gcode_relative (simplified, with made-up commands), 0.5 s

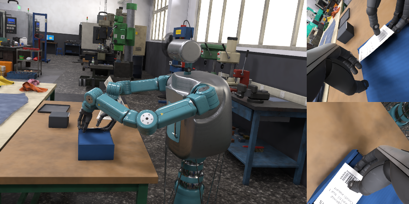R 526 -93 101, 69 -1 -73, -73 2 -69, 16, tips 15 31 124, 21 64 126, 4 60 125. L 621 -11 113, 14 0 -99, -22 98 -3, 29, tips 15 -28 124, 21 -74 125, 4 -70 125. Base. Camera 713 1451 577, -29 -94 -20, -96 27 9

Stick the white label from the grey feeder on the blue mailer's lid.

T1 G91 G1 X-0.2 Y-0.5 Z1.5 A0.0 B0.0 C0.0 S9.7
T1 M100 (thumb) 0.2 2.4 -1.1
T1 M100 (index) 0.0 -5.2 -1.1
T1 M100 (middle) 0.1 -0.3 -1.1
T2 G91 G1 X-24.6 Y57.3 Z37.2 A-13.7 B-5.2 C-1.2 S18.9
T2 M100 (thumb) -0.1 -3.2 1.0
T2 M100 (index) 0.6 6.3 1.1
T2 M100 (middle) 0.0 7.1 1.2
